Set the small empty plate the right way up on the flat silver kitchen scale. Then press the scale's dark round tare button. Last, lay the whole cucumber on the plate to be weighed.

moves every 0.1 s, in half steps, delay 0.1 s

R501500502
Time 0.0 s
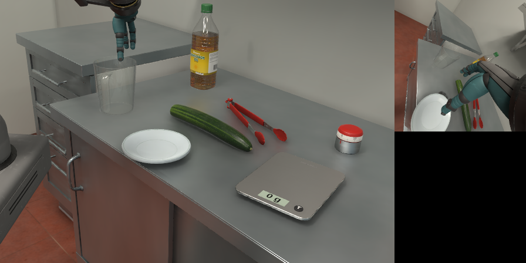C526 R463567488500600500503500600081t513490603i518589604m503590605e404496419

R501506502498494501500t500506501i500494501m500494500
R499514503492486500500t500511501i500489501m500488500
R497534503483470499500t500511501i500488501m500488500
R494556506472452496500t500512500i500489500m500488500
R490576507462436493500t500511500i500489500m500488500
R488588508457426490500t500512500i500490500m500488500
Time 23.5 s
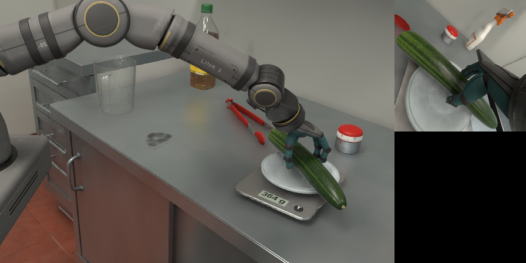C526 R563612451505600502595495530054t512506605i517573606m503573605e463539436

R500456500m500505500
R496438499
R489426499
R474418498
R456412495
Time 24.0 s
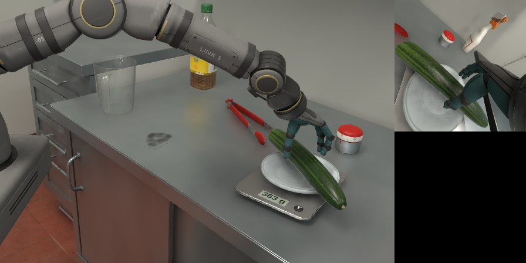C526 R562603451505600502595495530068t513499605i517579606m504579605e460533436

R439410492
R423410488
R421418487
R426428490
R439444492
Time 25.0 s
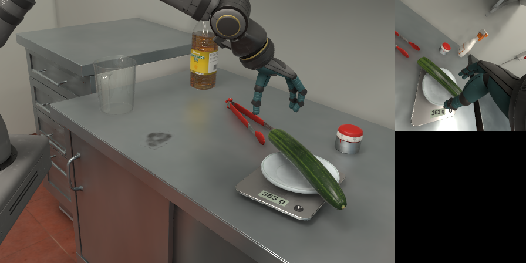C526 R543580447505600502595495530068t513499605i517579606m504579605e442510434

hold
hold
hold
hold
R499498504
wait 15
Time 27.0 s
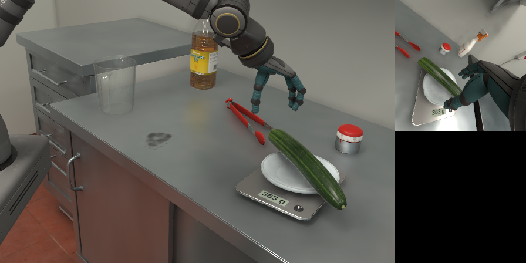C526 R543580448505600502595495530068t513499605i517579606m504579605e442510434

hold
hold
hold
hold
hold
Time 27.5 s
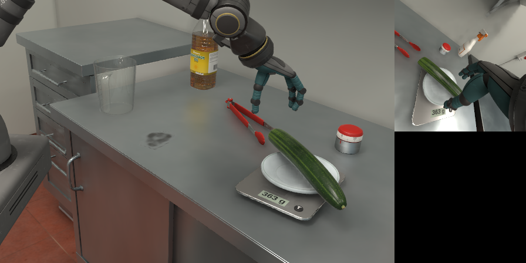C526 R543580448505600502595495530068t513499605i517579606m504579605e442510434

done
